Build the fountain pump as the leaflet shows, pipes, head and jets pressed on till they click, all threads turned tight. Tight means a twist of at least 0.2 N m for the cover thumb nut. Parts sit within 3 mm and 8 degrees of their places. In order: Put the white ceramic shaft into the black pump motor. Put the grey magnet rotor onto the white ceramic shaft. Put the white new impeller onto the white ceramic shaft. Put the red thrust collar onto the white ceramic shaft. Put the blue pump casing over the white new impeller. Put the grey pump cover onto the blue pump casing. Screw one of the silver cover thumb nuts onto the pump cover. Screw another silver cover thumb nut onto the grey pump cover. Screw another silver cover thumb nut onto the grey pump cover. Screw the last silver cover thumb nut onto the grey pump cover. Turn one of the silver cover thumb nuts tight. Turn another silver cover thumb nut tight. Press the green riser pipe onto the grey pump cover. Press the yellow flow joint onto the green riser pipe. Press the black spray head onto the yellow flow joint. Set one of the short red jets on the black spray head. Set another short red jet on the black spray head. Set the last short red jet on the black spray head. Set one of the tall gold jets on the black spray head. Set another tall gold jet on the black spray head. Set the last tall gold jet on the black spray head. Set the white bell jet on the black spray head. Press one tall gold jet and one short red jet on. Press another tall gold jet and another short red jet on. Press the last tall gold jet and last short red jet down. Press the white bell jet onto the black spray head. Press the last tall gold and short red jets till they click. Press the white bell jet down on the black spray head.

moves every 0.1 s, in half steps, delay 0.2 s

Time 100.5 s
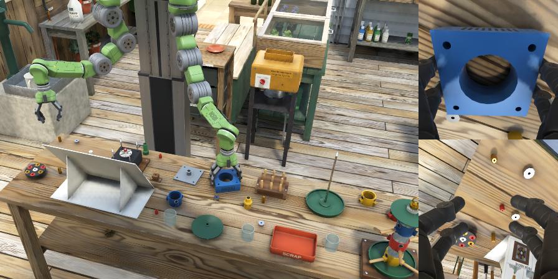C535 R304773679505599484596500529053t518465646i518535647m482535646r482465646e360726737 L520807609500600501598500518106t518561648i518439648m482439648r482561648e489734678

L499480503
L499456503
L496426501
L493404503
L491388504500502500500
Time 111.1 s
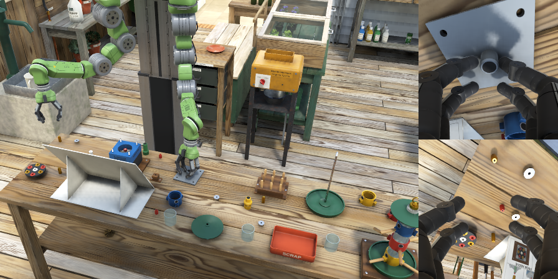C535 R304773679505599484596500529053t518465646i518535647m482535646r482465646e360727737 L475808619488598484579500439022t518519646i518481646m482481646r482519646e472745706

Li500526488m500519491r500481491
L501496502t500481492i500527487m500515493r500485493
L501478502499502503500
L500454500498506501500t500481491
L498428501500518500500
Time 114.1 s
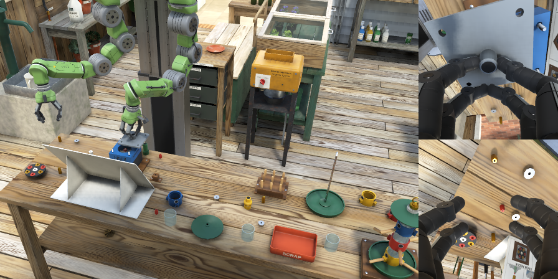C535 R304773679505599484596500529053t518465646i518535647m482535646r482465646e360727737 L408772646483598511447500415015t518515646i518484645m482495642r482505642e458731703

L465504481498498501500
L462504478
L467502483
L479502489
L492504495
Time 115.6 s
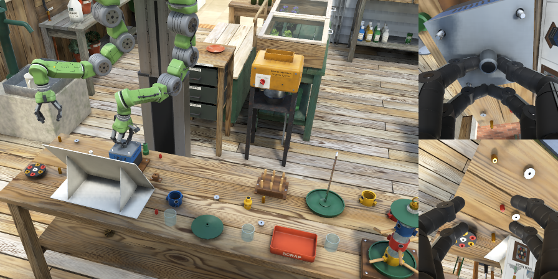C535 R304773679505599484596500529053t518465646i518535647m482535646r482465646e360727737 L398780640482598510448499415015t518515646i518484645m482495642r482505642e452734697

hold
R514514503 Lt500490496i500514495m500508496r500492496
R527534504 L501498502t500501500i500501500m500501500r500499500
R542554507497500499500 Li500499500m500499500r500501500
R553570509 Lt500501500i500499500m500499500r500501500
R565584511497500499500 Lt500501500i500498500m500498500r500502500
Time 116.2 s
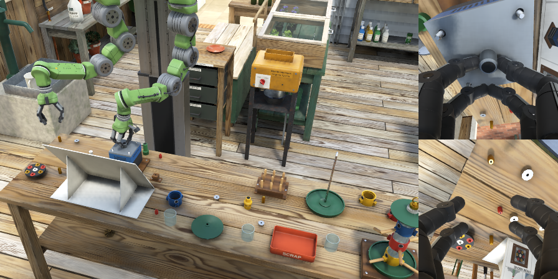C535 R308778680505599484596500529053t518465646i518535647m482535646r482465646e364730740 L398780640482598510448499415018t518517646i518483646m482494643r482507642e452733696

R569588512 L503494501t500502500i500498500m500498500r500502500
R563582512496500500500 L504476500t500509500i500491500m500487502r500513502
R551570510 L509456496t500512500i500489500m500481503r500518503
R537552507 L528444485502500499500t500509500i500491501m500483503r500517503
R524532506 L554442468m500489502r500511502
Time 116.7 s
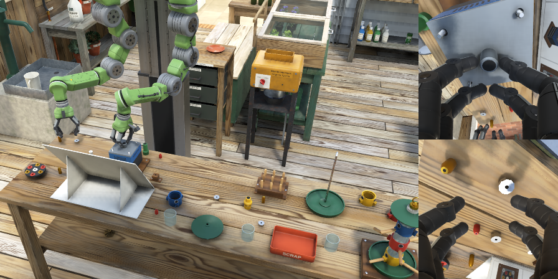C535 R324801682506598482596500529054t518465646i518535647m482535646r482465646e375738750 L399777640482598510448499415030t518524646i518477646m482486644r482515644e452732696

R512514504 L581462449m500494501r500506501
L598488438r500503501
L595512442
L578524453
L553528466
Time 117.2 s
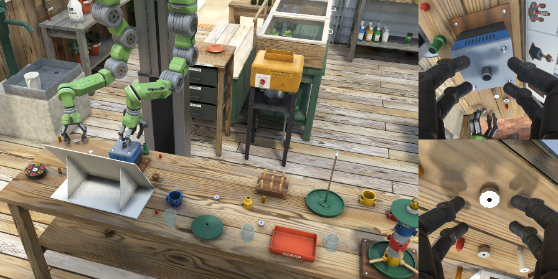C535 R328807683506598481596500529054t518465646i518535647m482535646r482465646e377739751 L417767628482598511448499415043t518530646i518470647m482471646r482529646e457726689

L531522481499500498500
L515514494
hold
hold
hold
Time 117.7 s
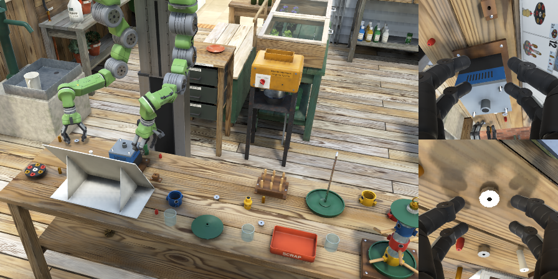C535 R328807683506598481596500529054t518465646i518535647m482535646r482465646e377738751 L428773621482598511448500415043t518530646i518470647m482471646r482530647e460727687

hold
hold
R502500499
hold
hold
hold
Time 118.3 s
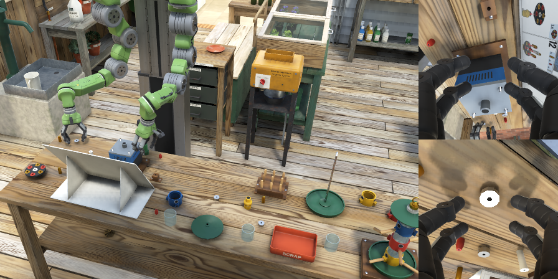C535 R329807683506598481596500529054t518465646i518535647m482535646r482465646e377739751 L428773621483598511448500415043t518530646i518470647m482471646r482530647e460727687

R506508500500484500500t500505500i500494500m500495500r500505500 L501498502
R509518501500470500500t500511500i500489500m500489500r500511500
R507516502498476501500t500512500i500488500m500488500r500512500
R503508501t500512500i500488500m500488500r500512500
Rt500505500i500496500m500496500r500504500
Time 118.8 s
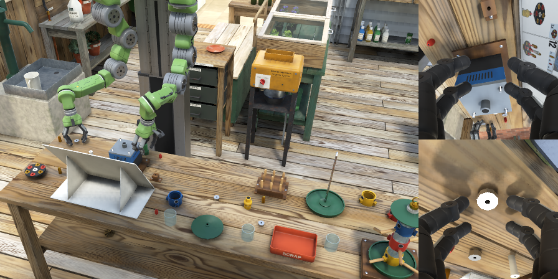C535 R330810683508598482590500543035t518475647i518526647m482526646r482474646e376739751 L428773621483598511448500415043t518530646i518470647m482471646r482530647e460727687

R501500502t500504499i500493498m500494499r500506499
Rt500508497i500488496m500489497r500511497
Rt500510497i500486496m500486496r500513496
Ri500488496m500490497
R501496502t500510497i500487496m500494498r500506498
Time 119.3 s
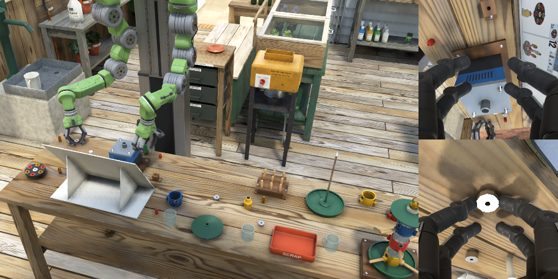C535 R330811683508598482590500543020t518482646i518518646m482512644r482488644e376739751 L428773621483598511448500415043t518530646i518470647m482471646r482530647e460727687

R500478500t500509497
R502456499
R500428496500502500500
R500408494
R499390487
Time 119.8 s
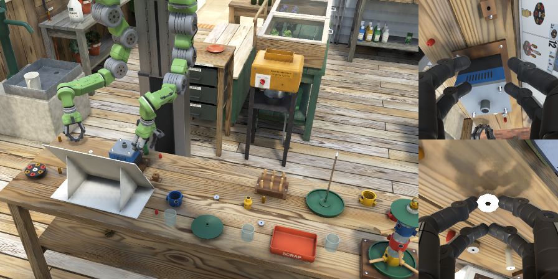C535 R330802682508598482591500542020t518482646i518518646m482507642r482493642e376737751 L428773621483598511448500415043t518530646i518470647m482471646r482530647e460727687

R501382485502502499500
R499378481
R499388470499504498500
R501422435499510498500
R503462402502516499500
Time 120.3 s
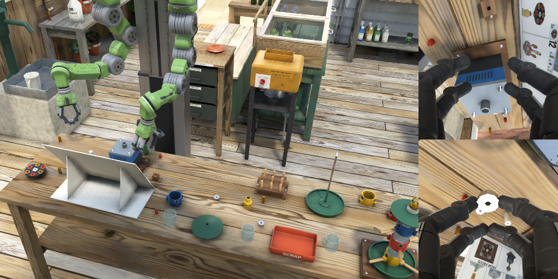C535 R329771677508598481592500540020t518482646i518518646m482507642r482493642e372730746 L428773621483598511448500415043t518530646i518470647m482471646r482530647e460727687

R512484386500520500500
R523494382500524500500
R540498388498526501500
R556498395498526501500
R575498411497526499500
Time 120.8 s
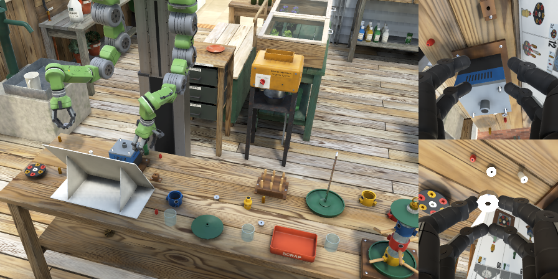C535 R334766647504598481598500522020t518482646i518518646m482507642r482493642e363728725 L428773621483598511448500415043t518530646i518470647m482471646r482530647e460727687

R591498424497528499500
R604498442498528501500
R613498458498526501500
R618500473497524499500
R617504487497520499500
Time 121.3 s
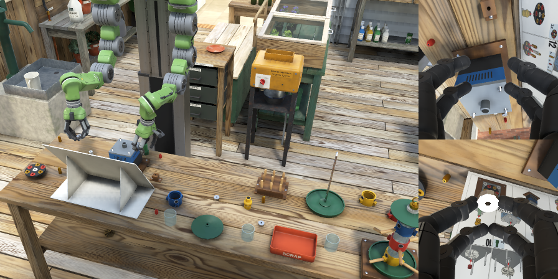C535 R362766627499598481600500494020t518482646i518518646m482507642r482493642e370728713 L428773621483598511448500415043t518530646i518470647m482471646r482530647e460727687

R604516498497516499500
R586526505500514500500
R558524505499510498500
R536520505499506498500
R517512504
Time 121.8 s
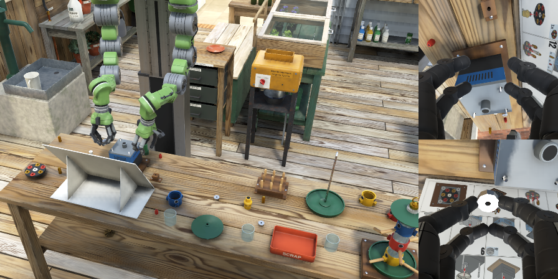C535 R384771626496598481598501481020t518482646i518518646m482507642r482493642e379730712 L428773621482598511448500415043t518530646i518470647m482471646r482530647e460727687

hold
hold
hold
hold
R499498503
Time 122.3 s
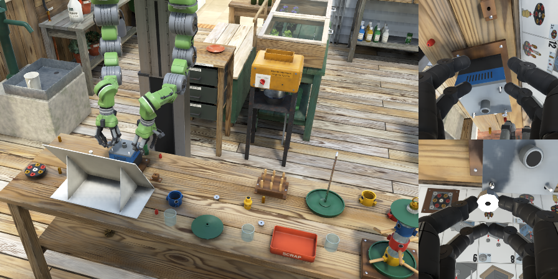C535 R386773626496598481598500480020t518482646i518518646m482507642r482493642e379731713 L428773621482598511448500415043t518530646i518470647m482471646r482530647e460727687

R497498503
hold
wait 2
R505506502502500499500
R510514503504500500500
R510516503504500500500
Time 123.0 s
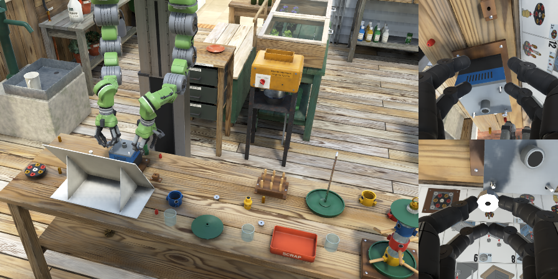C535 R386773626496598481598500480020t518482646i518518646m482507642r482493642e379731712 L428773621482598511448500415043t518530646i518470647m482471646r482530647e460727687

R507512502503500501500
R503510503
R501510504
R501510502
R501508502
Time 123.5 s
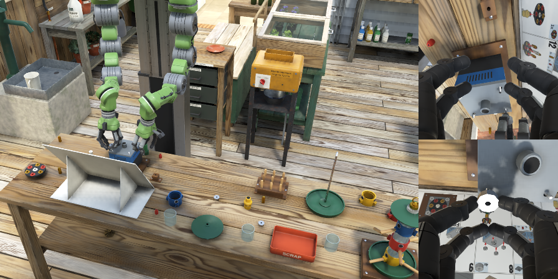C535 R388777626495599484598501480020t518482646i518518646m482507642r482493642e380731712 L428773621482598511448500415043t518530646i518470647m482471646r482530647e460727687

R499508503
R499508503
R499506503
R499502503
R501500502
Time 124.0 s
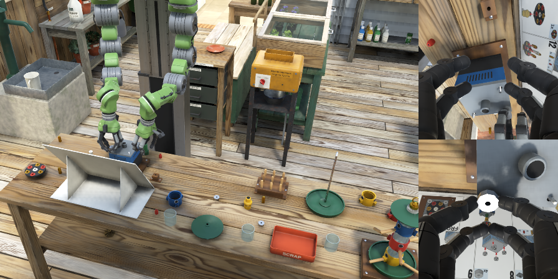C535 R388780626496599484598501480020t518482646i518518646m482507642r482493642e380732712 L428773621482598511448500415043t518530646i518470647m482471646r482530647e460727687

hold
hold
R500500504497498499500t500507498i500490497
R500500504493500498500t500502499i500497499m500499500r500501500
Rt500499500i500501500m500501500r500499500
R500502506t500499500i500501500m500502500r500498500
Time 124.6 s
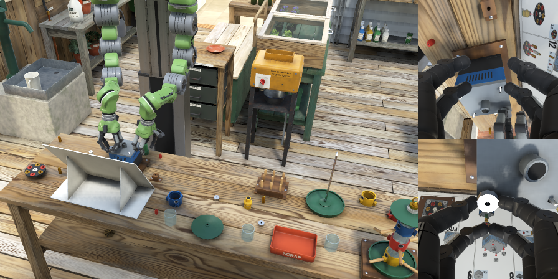C535 R388780627496598481598500481020t518482646i518518646m482507642r482493642e380733714 L428773621482598511448500415043t518530646i518470647m482471646r482530647e460727687

R502502516t500498500i500502500m500503500r500497500
R501500525t500498500i500502500m500503500r500497500
R485498523t500498500i500502500m500503500r500497500
R471498513m500508502r500492502
R479498489t500499500m500509503r500491503
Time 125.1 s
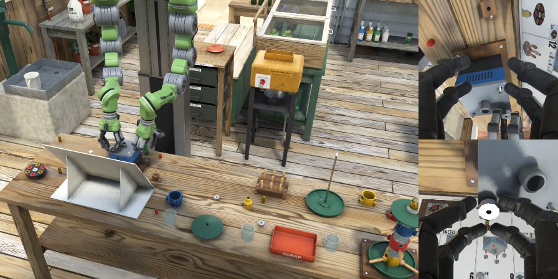C535 R387780630496598481598500480026t518479646i518521646m482511643r482489642e379734718 L428773621482598511448500415043t518530646i518470647m482471646r482530647e460727687

R490500468
R486498458i500494499
R483498462i500490498
R518498476i500489497
R559500498i500491498
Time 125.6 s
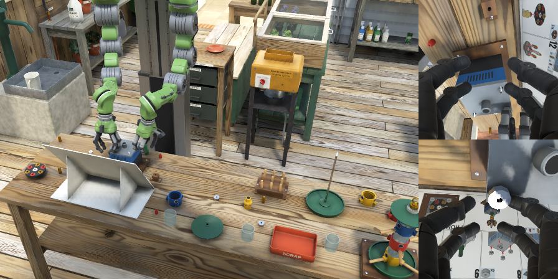C535 R383780623496598481598500480033t518478646i518527647m482519645r482481645e378732711 L428773621482598511448500415043t518530646i518470647m482471646r482530647e460727687

R551496521i500499500m500502501r500498501
R521496537i500502501
R516500545t501505499i500503501m500502501r500498501
R517498543t501509498
R480498525t501511498m500501500
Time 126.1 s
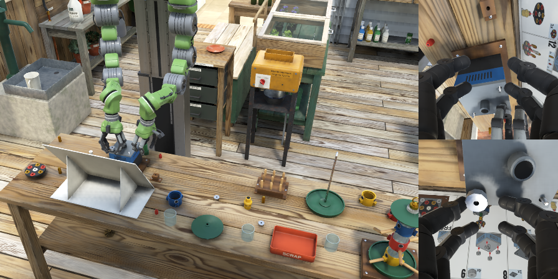C535 R392780629496598480598500481034t518471648i518521646m482521646r482479646e381734715 L428773621483598511448500415043t518530646i518470647m482471646r482530647e460727687

R438500505500500500500t500508498
R449502483t500501500
R479500467t500498500
R482498460t500497501
R484500463i500491499
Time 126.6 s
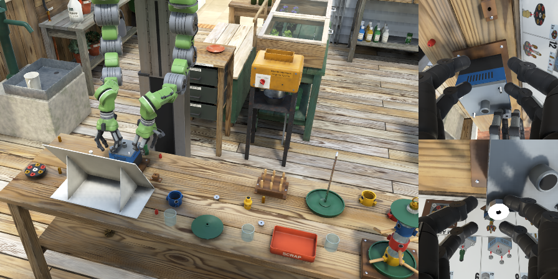C535 R385780628497598481598499481034t519480646i518530648m482522646r482478646e379734715 L428773621482598511448500415043t518530646i518470647m482471646r482530647e460727687

R522498479i500489498
R561498498i500491498
R551496521i500499500
R519496538m500501500r500499500
R516500545i500502500
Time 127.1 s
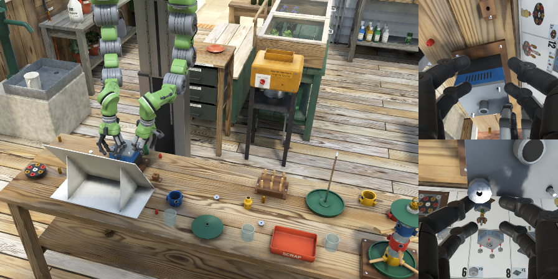C535 R391780624496598480598501481033t518471648i518520646m482522646r482478646e381732711 L428773621483598511448500415043t518530646i518470647m482471646r482530647e460727687

R517498543t501509498
R480498525t501511497i500501500
R439500504
R449502483t499500500
R479500467t499498501
